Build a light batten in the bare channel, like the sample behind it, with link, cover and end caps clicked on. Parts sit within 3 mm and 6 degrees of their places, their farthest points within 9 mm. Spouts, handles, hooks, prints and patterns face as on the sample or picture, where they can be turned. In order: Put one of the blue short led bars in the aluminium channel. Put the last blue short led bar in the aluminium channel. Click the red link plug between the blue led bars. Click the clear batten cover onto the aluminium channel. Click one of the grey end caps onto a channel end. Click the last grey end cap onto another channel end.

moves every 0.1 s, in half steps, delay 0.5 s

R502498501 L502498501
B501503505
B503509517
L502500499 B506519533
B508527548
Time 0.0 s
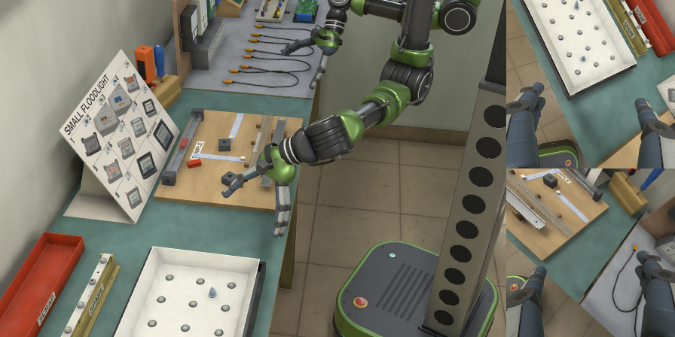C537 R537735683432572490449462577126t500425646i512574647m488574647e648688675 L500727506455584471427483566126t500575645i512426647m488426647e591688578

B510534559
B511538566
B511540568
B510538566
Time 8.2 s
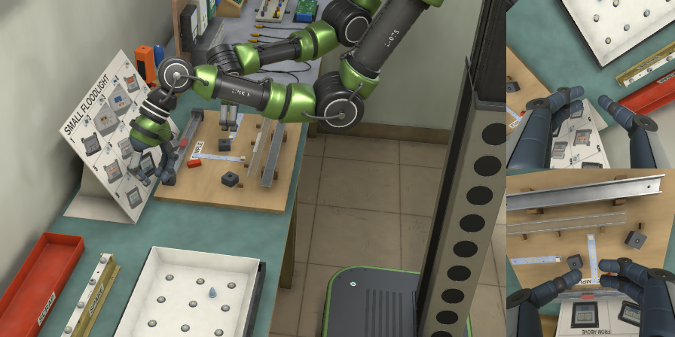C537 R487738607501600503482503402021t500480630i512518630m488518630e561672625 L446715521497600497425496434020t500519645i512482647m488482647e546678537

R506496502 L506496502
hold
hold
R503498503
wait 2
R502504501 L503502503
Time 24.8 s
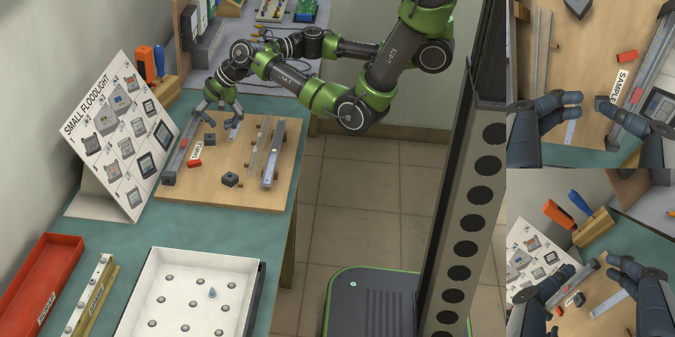C537 R487726670415551513542551575044t500469645i512530646m488530646e619702643 L479747621496600499400496505020t500519629i512482630m488482630e563696563

R508496582529458449500 L510510516503502500500
R511498566520468457500
R512500546511480468500
R511500527507490479500
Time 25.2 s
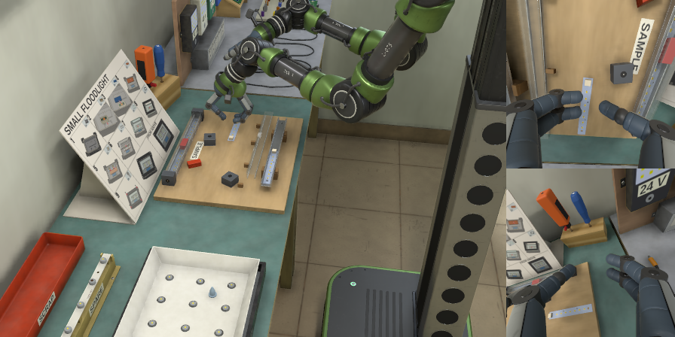C537 R484724689423563504522520595044t500469645i512530646m488530646e599702655 L485753637497600500402497517021t500519629i512482630m488482630e562693570

R510500513
R506500505501500496500
hold
hold
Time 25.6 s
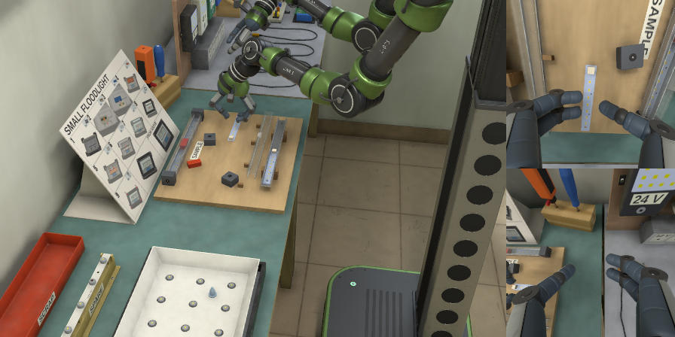C537 R485725702441581500502502600044t500469645i512530646m488530646e584697668 L486755640497600501402497519021t500519629i512481630m488481630e562693571

hold
hold
R501498496
R501498493 L501498496
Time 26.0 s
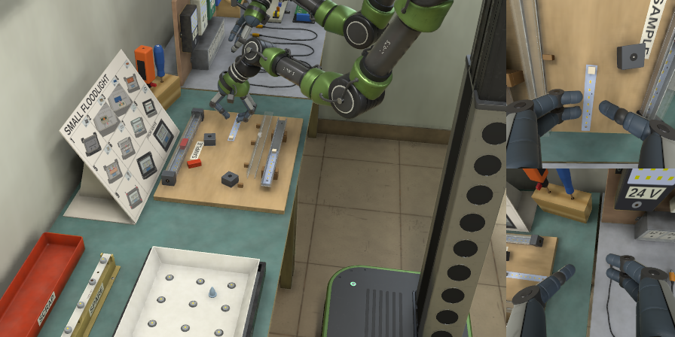C537 R487725705447585500499500600044t500469645i512530646m488530646e582696669 L486755640497600501402497519021t500519629i512481630m488481630e562693571

hold
R501496493 L499498494
hold
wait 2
L501504498
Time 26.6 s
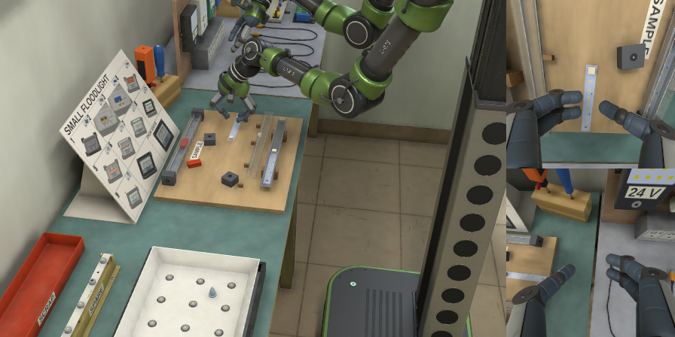C537 R487725705447585500500500600044t500469645i512530646m488530646e582696669 L486755640497600501402497519021t500519629i512481630m488481630e562693571

L504514498
L504528498499500502500
L504540498
L501544498
L501544498
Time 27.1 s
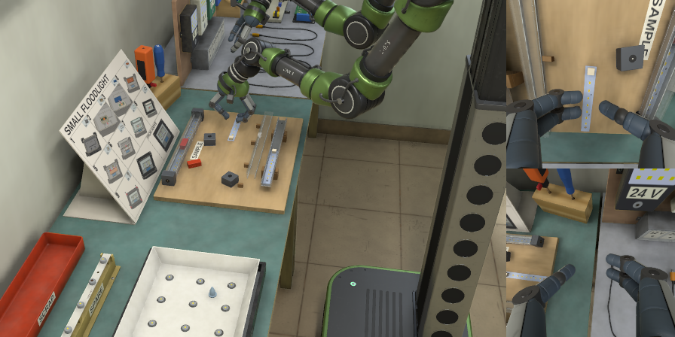C537 R486725704447585500500500600044t500469645i512530646m488530646e582696669 L486755640497600501402497519021t500519629i512481630m488481630e562693571

L501536498
L503528497
L503518497
hold
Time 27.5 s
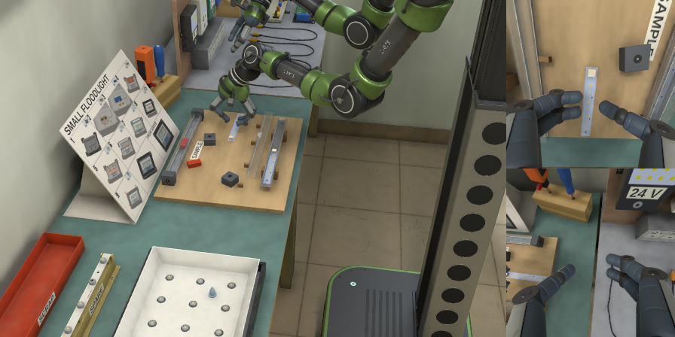C537 R486725704447585500500500600044t500469645i512530646m488530646e582696669 L486759640496600500402496519021t500519629i512481630m488481630e561692571

hold
L501500498
hold
hold
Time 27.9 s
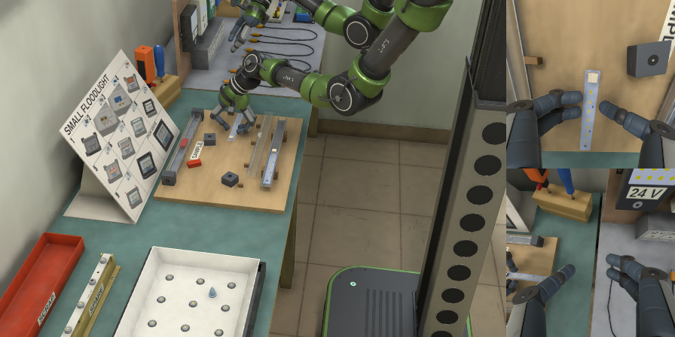C537 R486725704447585500500500600044t500469645i512530646m488530646e582696669 L486765640496600500402496519021t500519629i512481630m488481630e561692572

hold
L501502498
L503504497
L503506497
L503508497
L501498498t500501501
Li500500501m500500501
Lt500502501
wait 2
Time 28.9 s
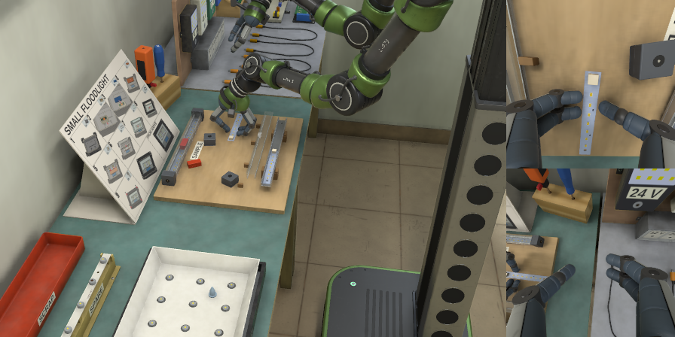C537 R487725704447585500500500600044t500469645i512530646m488530646e582696669 L486766640496600500402496519020t500519629i512481630m488481630e560692573

hold
L503500497t500495500i500505500m500505500
hold
Li500505500m500505500
L503502497t500495500i500505500m500505500
Lt500495500i500505500m500505500
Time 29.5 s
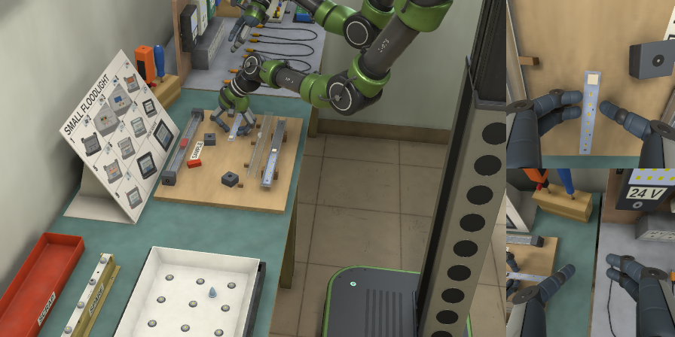C537 R486725704447585500500500600044t500469645i512530646m488530646e582696669 L486766640496600500402496519022t500520629i512482631m488481631e560692573

Lt500495500i500505500m500505500
Lt500499499i500501499m500501499
Lt500497498i500503498m500502498
Lt500496497m500503497
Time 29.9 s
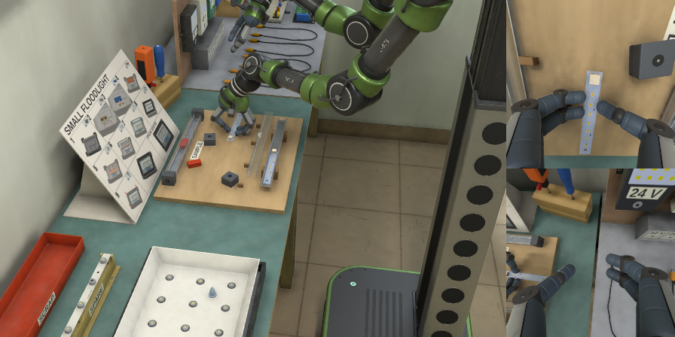C537 R486725704447585500500500600044t500469645i512530646m488530646e582696669 L486766640496600500402496519012t500516629i512487631m488487631e560692572

Lm500503498
hold
hold
L503498497
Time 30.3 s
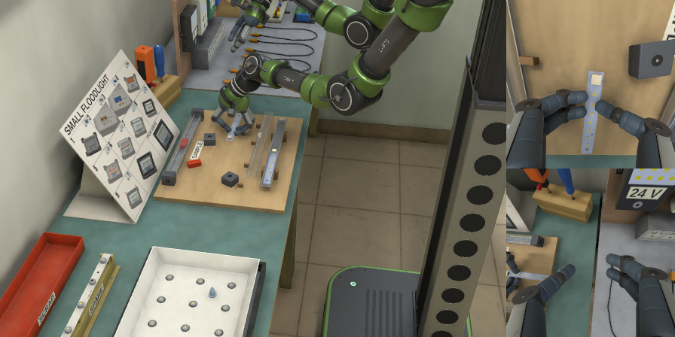C537 R486725704447585500500500600044t500469645i512530646m488530646e582696669 L486766640496600500402496519010t500515630i512488631m488488631e560692572

L505494497
L508484494
L513472490
L524462483497500500500
L536456475
L552454465494500501500
L565454455494500501500
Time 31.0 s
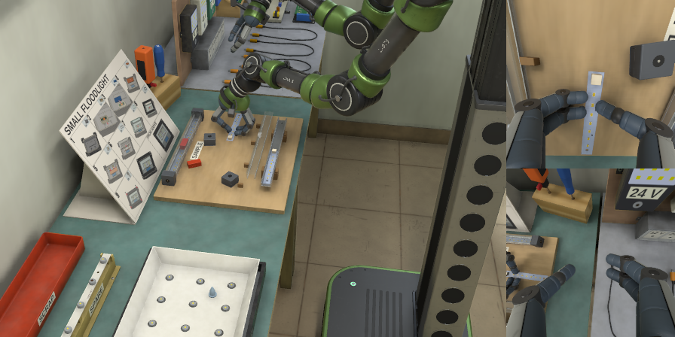C537 R486725704447585500500500600044t500469645i512530646m488530646e582696669 L486766640496600500402496519010t500515629i512488631m488488631e561692572

L579458448494498501500
L587466442492498501500
L591476440492498501500
L588486440492500501500
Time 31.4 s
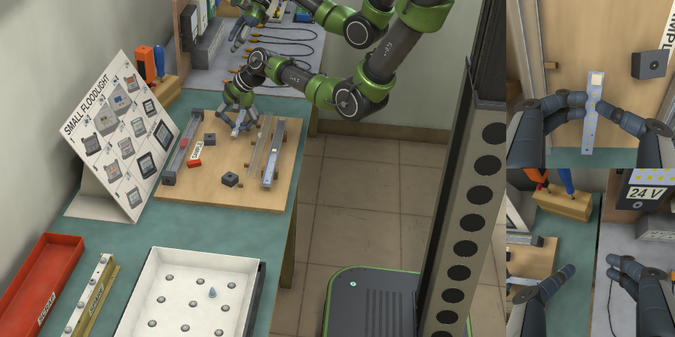C537 R486725704447585500499500600044t500469645i512530646m488530646e582696669 L491759637496600499402496519010t500515629i512488631m488488631e566695567

L580496447492500501500
L565502455
L548506467
L531508479
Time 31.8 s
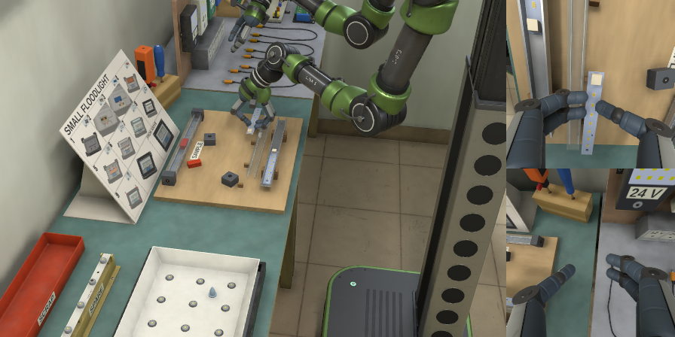C537 R486725704447585500499500600044t500469645i512530646m488530646e582696669 L504753628495600495402496518010t500515629i512488631m488488631e575700558

hold
hold
hold
hold
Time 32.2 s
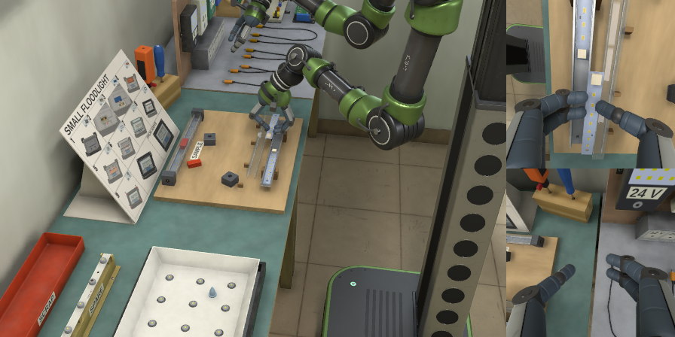C537 R486725704447585500499500600044t500469645i512530646m488530646e582696669 L515753621494599491402496518010t500515629i512488631m488488631e583702549

L504498498
L505498497499498502500
L505500497
L505502497
L505506497
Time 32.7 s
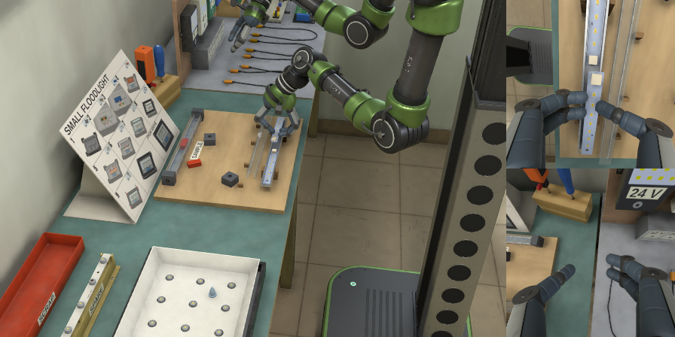C537 R486725704447585500500500600044t500469645i512530646m488530646e582696669 L517754619495599491402496518010t500515629i512488631m488488631e584702548

L505508497
L505512497
L503514497
L503512497
L501510498
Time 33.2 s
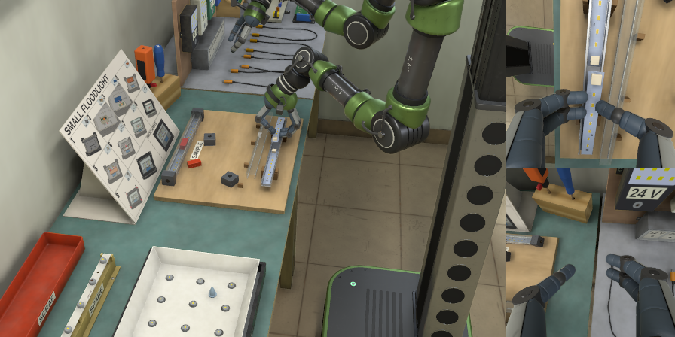C537 R486725704447585500500500600044t500469645i512530646m488530646e582696669 L518754619494599490402496517010t500515629i512488631m488488631e584702548

hold
L501502498
hold
hold
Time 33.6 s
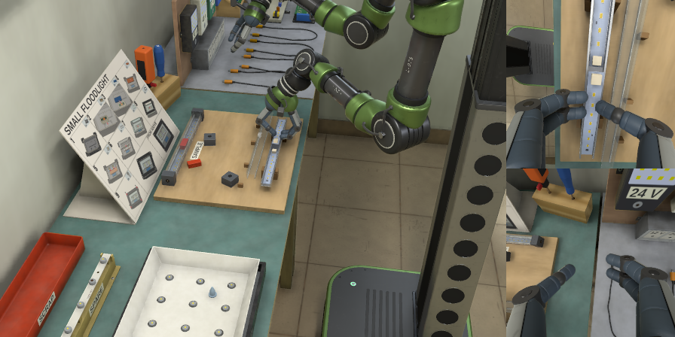C537 R486725704447585500500500600044t500469645i512530646m488530646e582696669 L518756619494599490402496517010t500515629i512488631m488488631e584702547

Lt500498499i500502499m500501499
Lt500500499i500501500m500500501
Lt500502500i500498500m500498500
Lt500503500i500497500m500497500
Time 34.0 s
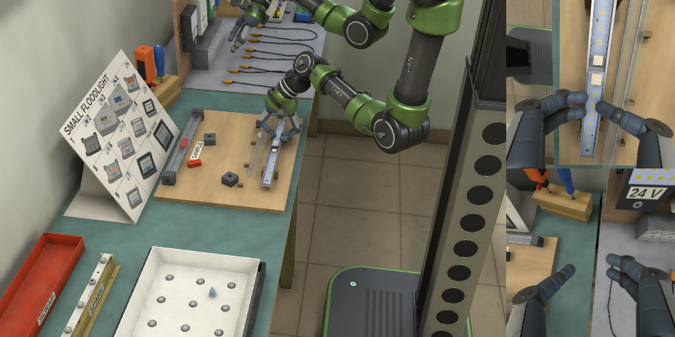C537 R486725704447585500500500600044t500469645i512530646m488530646e582696669 L518757619494599490402496517010t500515629i512488631m488488631e584702547

Lt500505500i500495500m500495500
Lt500503500i500495500m500495500
hold
Lm500497500
L501494498t500505500i500494500m500493500
L501488498
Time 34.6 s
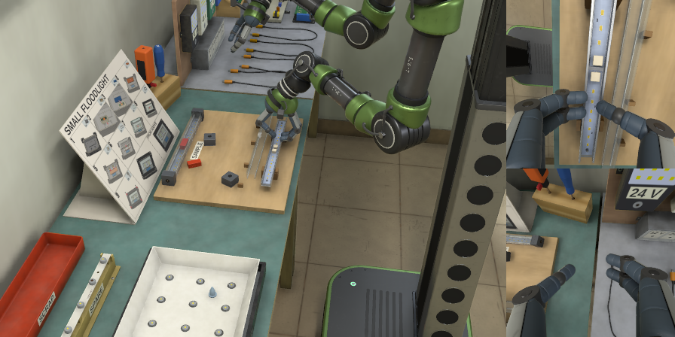C537 R486725704447585500500500600044t500469645i512530646m488530646e582696669 L518758619494599490402496517013t500517629i512486631m488487630e584702547

L501476498
L503464497m500498500
L503460497
L503462497
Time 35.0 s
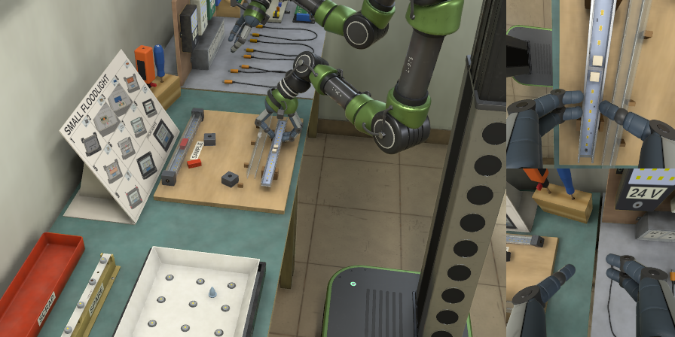C537 R486725704447585500500500600044t500469645i512530646m488530646e582696669 L518758619494599490402496517020t500519629i512482631m488482630e584702547

L503474497
L501484498
hold
hold
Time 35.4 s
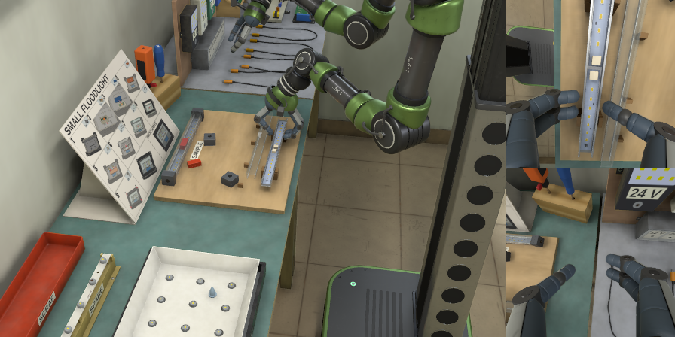C537 R486725704447585500500500600044t500469645i512530646m488530646e582696669 L518754619494599490402496517030t500524629i512477631m488477630e584702547

hold
hold
Lt500506506i500494505m500494506
Lt500522515i500478514m500479515
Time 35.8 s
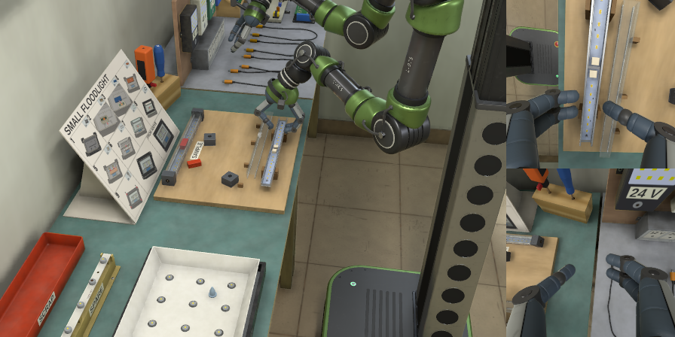C537 R486725704447585500500500600044t500469645i512530646m488530646e582696669 L518750619494599490402496517030t500524629i512477631m488477630e584702548

Lt500540517i500460516m500461517
Lt500541511i500456510m500457510
hold
Lt500516498i500484498m500484498
Li500495499
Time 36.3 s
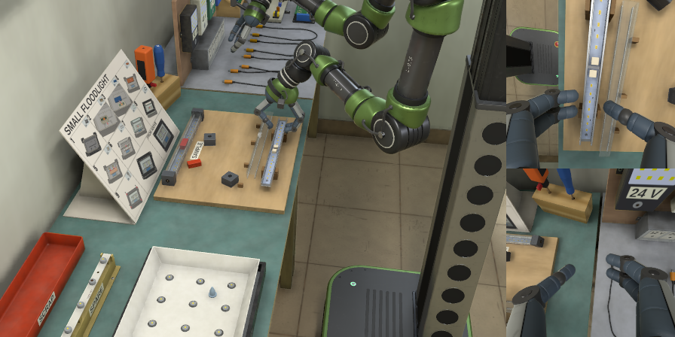C537 R486725704447585500500500600044t500469645i512530646m488530646e582696669 L518750619494599490402496517054t500536640i512465641m488465641e584702548

hold
Lt500496500i500505500m500504500
L498498496500498500500t500488500i500513500m500512500
L491494495500496500500t500488500m500512500
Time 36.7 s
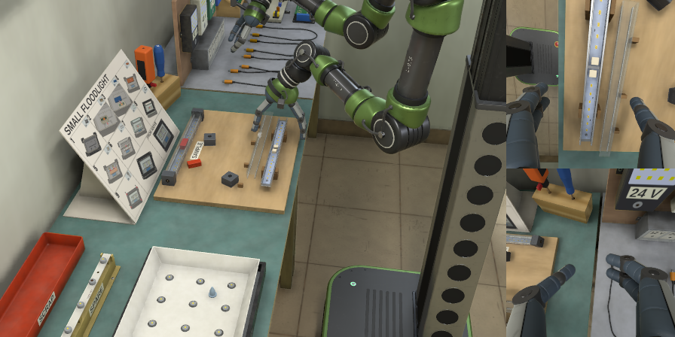C537 R486725704447585500500500600044t500469645i512530646m488530646e582696669 L518750619494599490402496517126t500571646i512428647m488428647e584702548

L479492491500488500500t500489500i500511500m500511500
L467488486502480501500t500489500i500511500m500511500
L453486482504468501500t500489500i500512500m500512500
L438484478504456501500t500489500i500511500m500511500
L426486473506444499500t500489500i500511500m500511500
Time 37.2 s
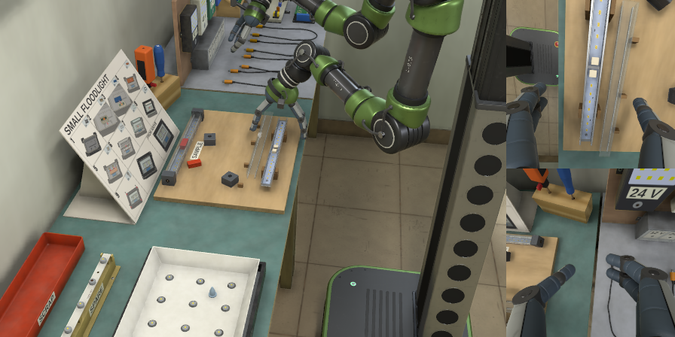C537 R486725704447585500500500600044t500469645i512530646m488530646e582696669 L518749619494599490402496517116t500567646i512435647m488434647e584702548

L418486471506436499500t500489500i500512500m500512500
L414490469506432499500t500489500i500512500m500512500
L413492467506430502500t500489500i500512500m500512500
L411494466506428502500t500489500i500512500m500512500
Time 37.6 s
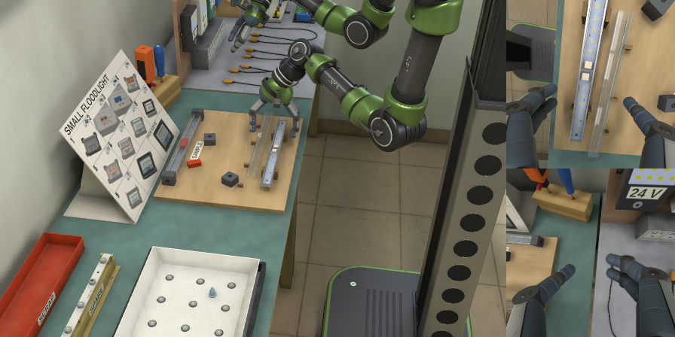C537 R486725704447585500500500600044t500469645i512530646m488530646e582696669 L512748617495599491400496505089t500554646i512448647m488447647e581701551

L413496467506428502500i500507500m500507500
L414496466506428499500t500496499
L416500467506430499500t500497500i500503500m500503500
L420502468506432499500t500497499
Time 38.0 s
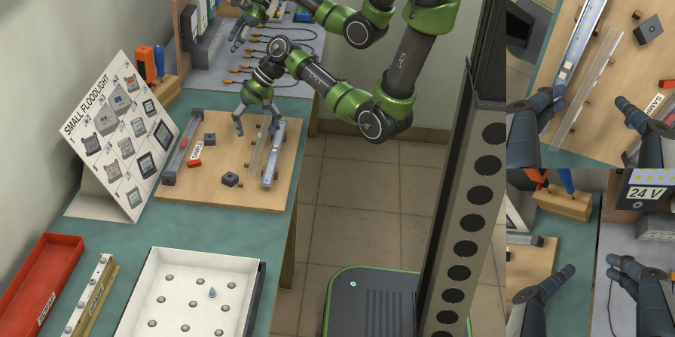C537 R486725704447585500500500600044t500469645i512530646m488530646e582696669 L499746613499600493405497470063t500541646i512461647m488461647e572699558

L423504471504436501500t500494499i500504499m500504499
L429504473504440501500t500499500i500501500m500501500
L433506474504444501500t500496499i500504499m500504499
L439510476504450501500t500501500i500500501m500499500
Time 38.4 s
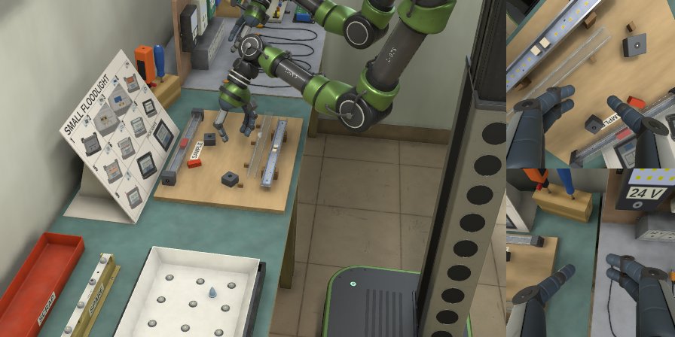C537 R486725704447585500500500600044t500469645i512530646m488530646e582696669 L485746608501600497425498434046t500532646i512469647m488469647e560694564

L447512477504456501500t500497500i500502500m500502500
L454514480504464501500t500500501i500499500m500500501
L461514484504472501500t500500501
L473512488502482501500
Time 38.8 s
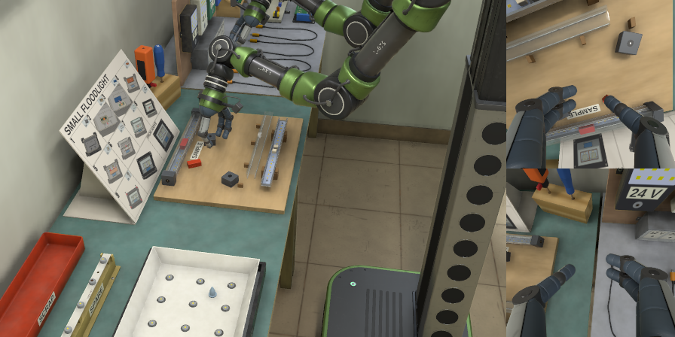C537 R486725704447585500500500600044t500469645i512530646m488530646e582696669 L472747604502600500453501412040t500529645i512472646m488472646e548688568

L482508490
L492504494500494500500
hold
hold
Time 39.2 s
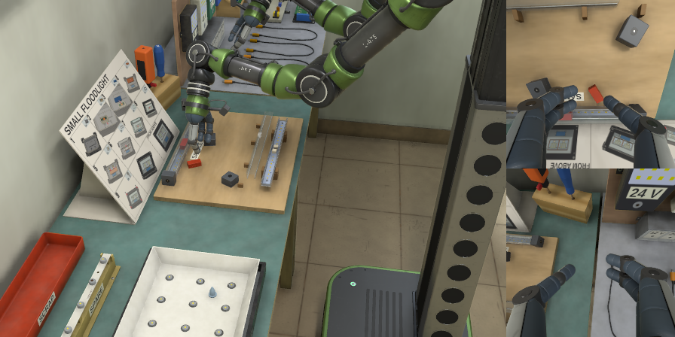C537 R486725704447585500500500600044t500469645i512530646m488530646e582696669 L463749600501600503475503403037t500527645i512473647m488473647e539682570

L501498498
hold
hold
L501504498
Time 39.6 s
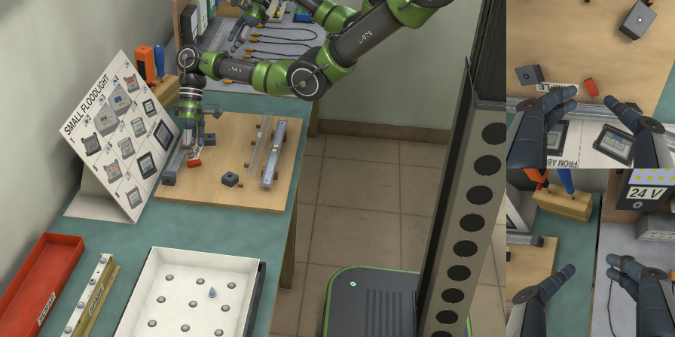C537 R486725704447585500500500600044t500469645i512530646m488530646e582696669 L460751599501600503482503402038t500528646i512473646m488473647e536679571

L501514498
L501528498
L501540498502502501500
L501546498
L503544497
L503532497
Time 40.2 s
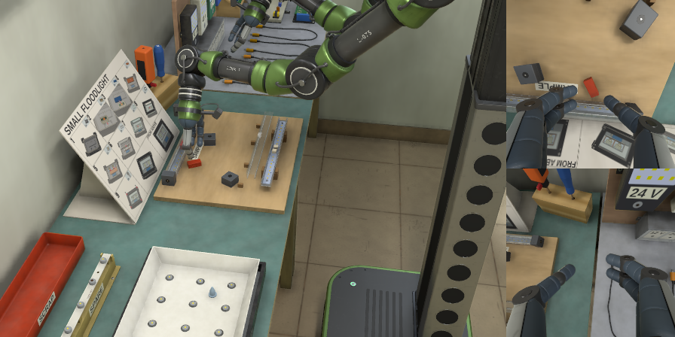C537 R486725704447585500500500600044t500469645i512530646m488530646e582696669 L460752599501600503482503402038t500528646i512473646m488473647e535679571

L503520497
L503510497
hold
hold
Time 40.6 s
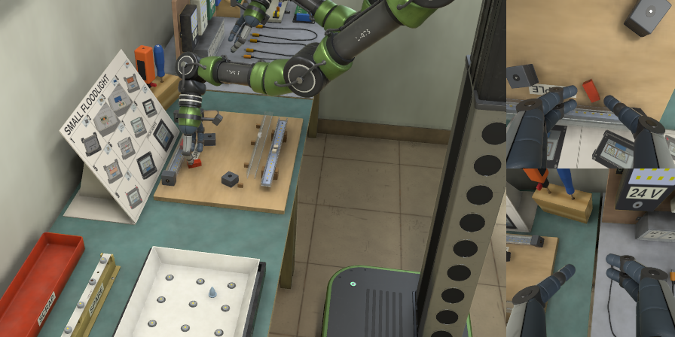C537 R486725704447585500500500600044t500469645i512530646m488530646e582696669 L459758600501600503482504402038t500528646i512473646m488473647e534677572

Lt500495499i500504500m500505499
Lt500495500m500506500
Lt500495500i500504500m500506500
Lt500495500i500504500m500505500
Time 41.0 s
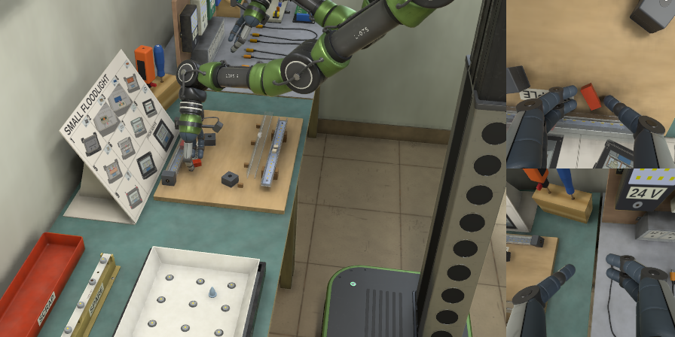C537 R486725704447585500500500600044t500469645i512530646m488530646e582696669 L459761600501600504481504402038t500528646i512473646m488473647e533676573

Lt500495500i500504500m500506500
Lt500495500i500504500m500506500
Lt500495500i500504500m500506500
Lt500495500i500504500m500506500
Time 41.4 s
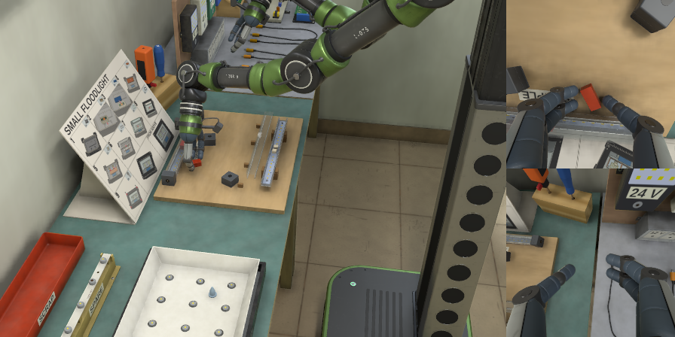C537 R486725704447585500500500600044t500469645i512530646m488530646e582696669 L459762600500600504481504402031t500524645i512475646m488477647e533676573

Lt500495500i500505500m500506500
Lt500497500m500506500
Lt500497499i500501500m500503499
Lt500492497i500505498m500506497
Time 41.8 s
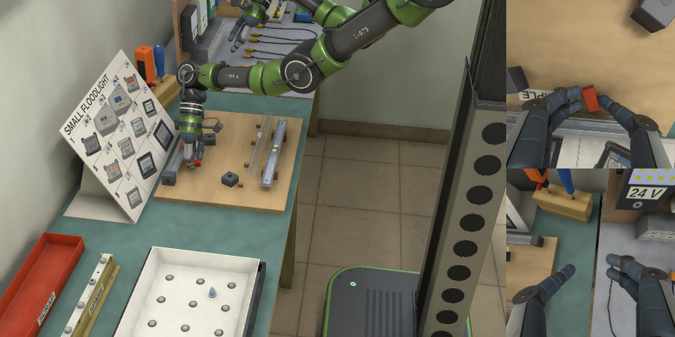C537 R486725704447585500500500600044t500469645i512530646m488530646e582696669 L459762600500600504481504402020t500519645i512479646m488483647e533676573

Lt500487494i500508496m500509495
Lt500487494i500509496m500510495
Lt500487495i500509497m500511496
hold
hold
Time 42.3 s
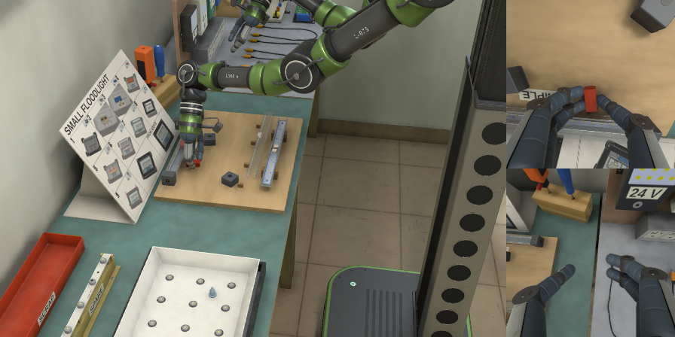C537 R486725704447585500500500600044t500469645i512530646m488530646e582696669 L459761600500600504481504402015t500516646i512482647m488487648e533676573

L503494497i500510497m500512495
L504490498
L508482499499502502500
L516476500499506502500
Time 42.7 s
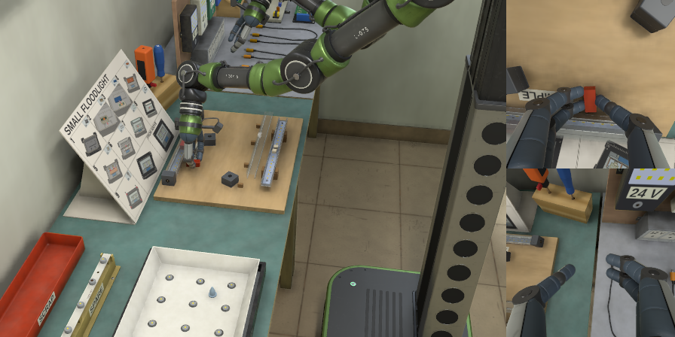C537 R486725704447585500500500600044t500469645i512530646m488530646e582696669 L459762600501600504481504402012t500514645i512483646m488487647e533676573

L524470502500514500500
L536468504500522500500
L547468502500534500500
L556470504500544500500
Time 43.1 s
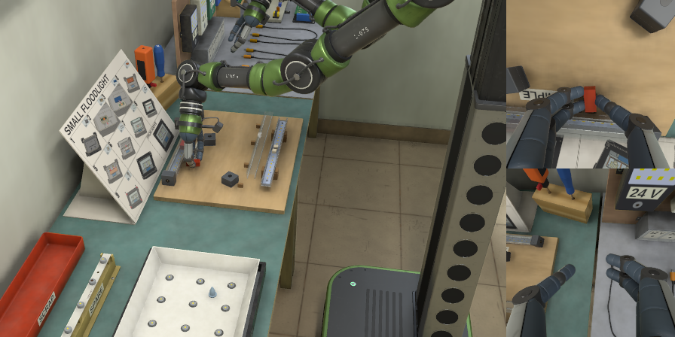C537 R486725704447585500500500600044t500469645i512530646m488530646e582696669 L460761600500600504481504402012t500514645i512483646m488487647e534677572

L565474506500554500500
L572476507500562500500
L579478508500568500500
L583480509500574500500
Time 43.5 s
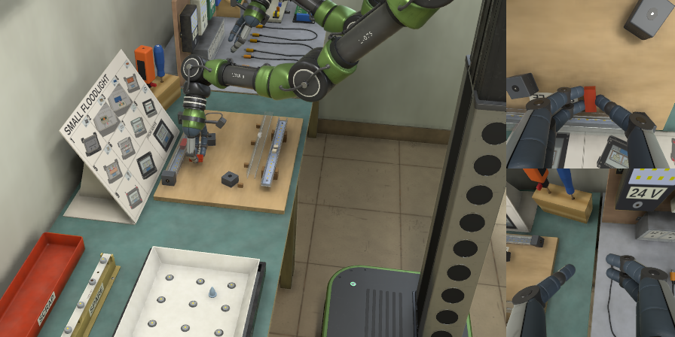C537 R486725704447585500500500600044t500469645i512530646m488530646e582696669 L463756600500600503473503404012t500514645i512483646m488487647e541684570

L586482509500578500500
L588486510500580500500
L588488510501580498500
L588490510500580500500
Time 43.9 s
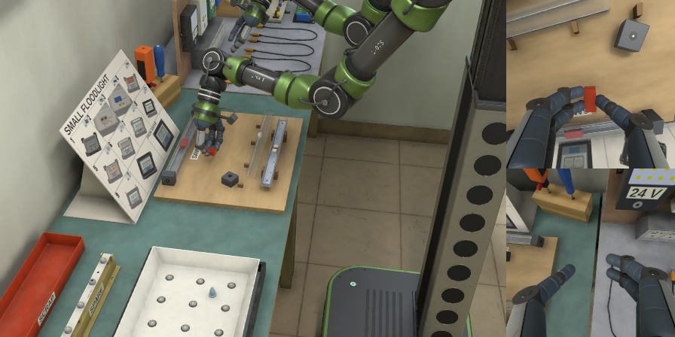C537 R486725704447585500499500600044t500469645i512530646m488530646e582696669 L474752602501600503445503416012t500514645i512483646m488487647e555693564

L586492511500580500500
L586496511500578500500
L585500510501578498500
L582504510501574498500
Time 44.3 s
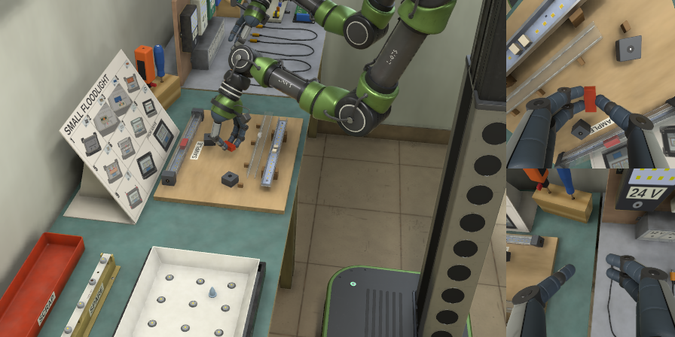C537 R486725704447585500499500600044t500469645i512530646m488530646e582696669 L487750604502600502415503447012t500514645i512483646m488487647e569699556

L576508508501566498500
L566510508500554500500
L550510505500538500500
L534508502501524498500
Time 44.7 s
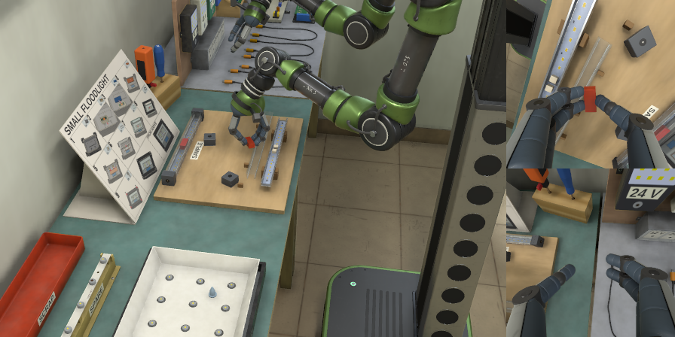C537 R486725704447585500499500600044t500469645i512530646m488530646e582696669 L501749606503600500401503489012t500514645i512483646m488487647e581702547

hold
hold
hold
hold
